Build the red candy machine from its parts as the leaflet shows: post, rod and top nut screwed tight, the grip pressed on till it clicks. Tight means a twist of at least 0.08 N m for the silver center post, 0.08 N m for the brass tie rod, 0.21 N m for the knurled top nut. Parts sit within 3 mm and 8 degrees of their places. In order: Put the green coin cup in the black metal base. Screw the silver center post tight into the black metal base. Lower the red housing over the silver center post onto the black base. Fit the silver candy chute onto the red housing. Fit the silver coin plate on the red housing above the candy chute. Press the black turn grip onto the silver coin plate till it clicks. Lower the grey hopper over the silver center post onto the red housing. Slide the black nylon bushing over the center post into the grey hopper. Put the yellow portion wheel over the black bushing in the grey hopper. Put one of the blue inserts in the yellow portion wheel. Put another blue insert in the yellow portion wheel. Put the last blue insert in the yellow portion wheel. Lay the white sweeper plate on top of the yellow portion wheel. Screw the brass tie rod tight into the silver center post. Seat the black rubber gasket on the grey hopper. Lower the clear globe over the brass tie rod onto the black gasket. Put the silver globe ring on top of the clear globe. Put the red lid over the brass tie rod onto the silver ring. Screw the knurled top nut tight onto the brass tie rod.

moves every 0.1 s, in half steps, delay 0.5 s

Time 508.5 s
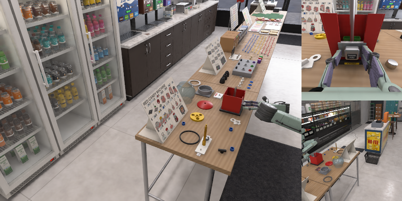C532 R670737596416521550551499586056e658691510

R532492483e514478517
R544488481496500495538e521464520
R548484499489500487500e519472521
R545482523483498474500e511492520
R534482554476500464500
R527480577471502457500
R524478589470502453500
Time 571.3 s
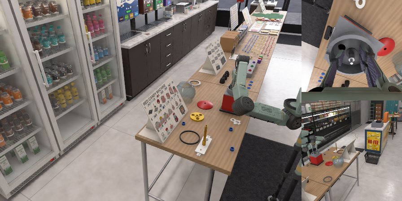C532 R650708607500599513400500501042e628687520

R500490500
R500478500
R500460500
R498446501500498500500e515464508
R485436499497492499500
R467436496497484499506
R443448491497472497500
R424464485497462497500
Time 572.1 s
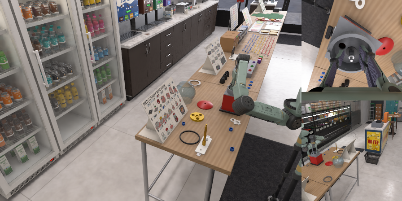C532 R650702607500599513400500501042e629684521

R412496480497456497500
R408524475495454497500
R407546473494454496500
R407554471495456497500
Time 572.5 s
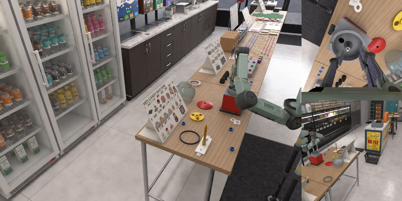C532 R641690606501599511401502486048e633677522

R407558471496456499500
R407558471496456499500
R409554473497456499500e495516485
R409556473496456499500e496514489
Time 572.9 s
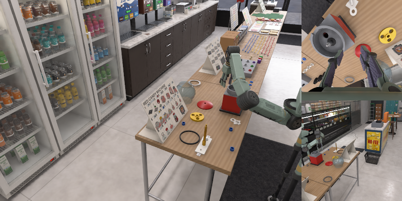C532 R625694601501600508409504458048e633678518

R409556471496456499500
R410556468496456499500
R412554463496456501500
R422552460496460501500
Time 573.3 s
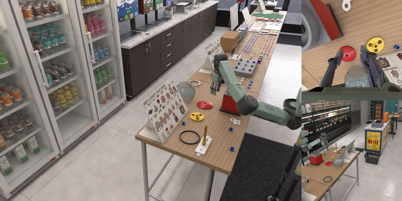C532 R605706595501600505427504432048e631683514

R440554465496468501500
R460556475499476503500
R482546489499488503500
R494532496
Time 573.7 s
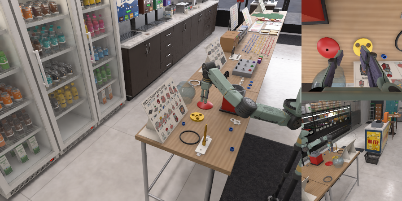C532 R586718588501600502453502412048e629687514

R501516502
hold
hold
R500500500
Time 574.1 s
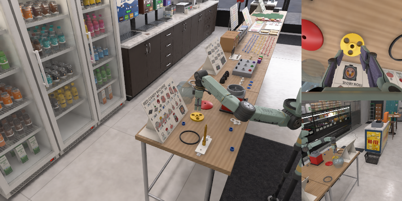C532 R577729582501600500469500405048e628691512

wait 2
R500508500
R503518501
R501536502
R501546502
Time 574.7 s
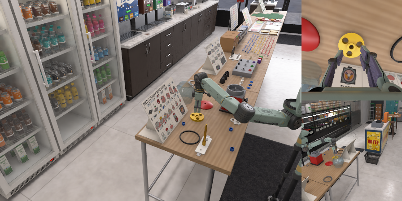C532 R577731582500600500469500405048e628692511

R500548500502498499500
R500542500
R500528500
R500514500
R500504500
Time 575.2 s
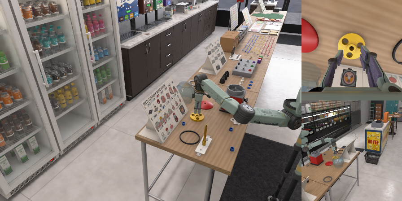C532 R577737583500600500469500405048e627696510

hold
hold
R500500500500500500472
hold
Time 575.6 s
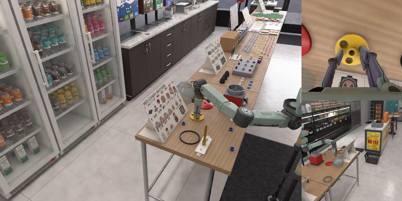C532 R577744582500600500470501405048e627699509

hold
hold
hold
hold
hold
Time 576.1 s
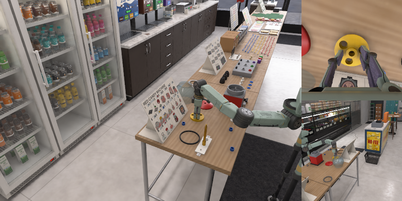C532 R577744582500600500470501405043e627699508

hold
hold
hold
R500490500
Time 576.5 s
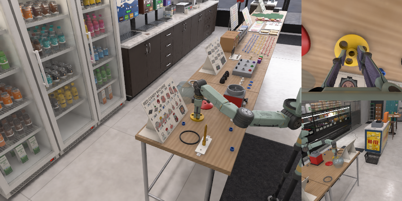C532 R577744582500600501470501405030e627699508

R500480500
R507458502
R513440502
R533426506
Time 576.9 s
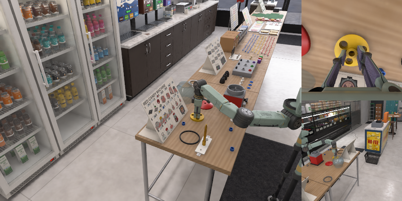C532 R577744582500600501470501405030e627699508

R554424510
R569424511498498501500
R578426513
R580426514499498498500
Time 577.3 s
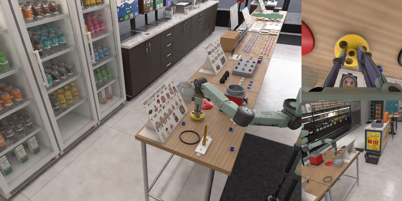C532 R579734583500600501470501405030e628695509

R582426513499498498500
R580428514499498498500
R582426513499498498500
R580428514
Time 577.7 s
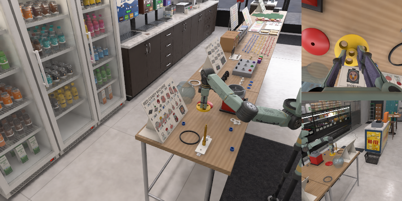C532 R594718586499600500471500404030e631686508

R583426515499498498500
R583428517
R582434520500498500500
R583452530
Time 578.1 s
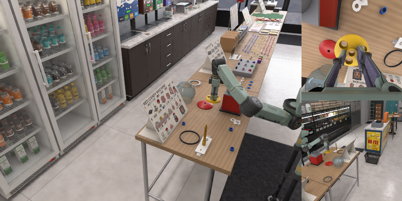C532 R609705588500600500472500404030e635678509

R585470542
R584494553e504484545
R580508560e496496552
R565520552e491504545
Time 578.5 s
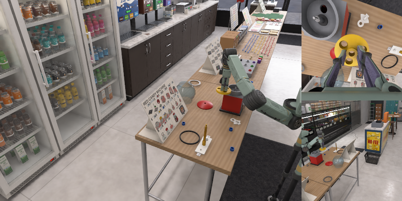C532 R628688592499600500473500404030e639669512

R548524539e486516536
R528522520e481526525
R509516508e483526514
R501510502
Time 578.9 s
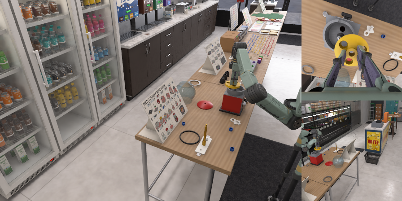C532 R645688604499600499473499404030e641664521

R500504500
hold
hold
hold
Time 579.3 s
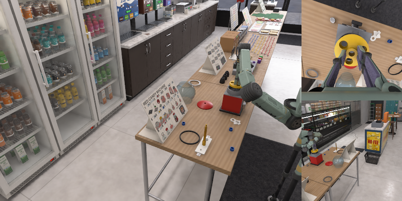C532 R650692608500600500473500404030e638668527

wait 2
R498506501
R498512501499498498500
R498518501
R500520500
R500518500502500499500
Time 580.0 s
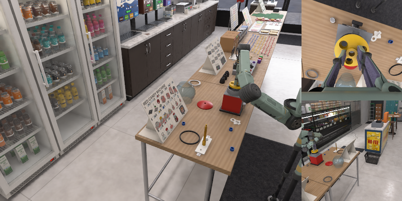C532 R650692608500600500473500404030e637669527

R500514500
R500510500
R500506500
hold
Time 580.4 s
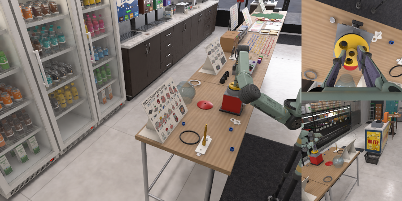C532 R650696608501600500474500403030e636670526

hold
hold
R500508500
R500518500
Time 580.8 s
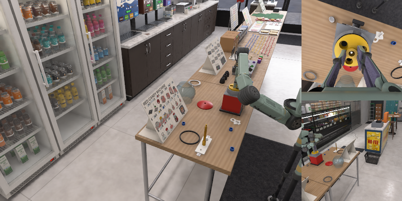C532 R650698608501600500474501403030e635672525

R500524500
R500526500
R500520500
R500512500
hold
